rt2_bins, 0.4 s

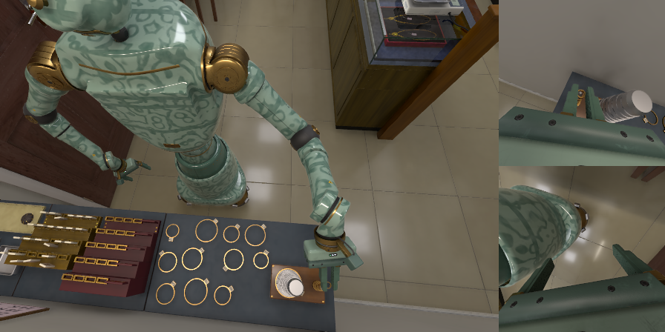R 127 -320 546, -10 23 -97, 48 -84 -25, 110. L 575 515 1006, 76 11 -64, 15 -99 0, 15. Base. Camera 539 338 1650, -40 -6 -92, -6 100 -4

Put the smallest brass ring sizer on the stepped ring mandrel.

0 128 128 128 128 128 128 0 131 129 125 130 128 126 233 128 128 128
